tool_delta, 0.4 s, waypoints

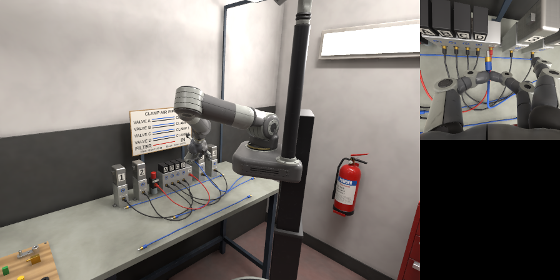R -84 515 1382, -15 87 47, 77 -19 61, 0, tips 0 -13 159, 30 94 177, 0 7 164, -30 94 177. Base. Camera 720, 1 27 96, 100 -2 0

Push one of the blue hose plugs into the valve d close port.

R474469580491508500500t500522484i500500500m500464467r500500500 B500500500
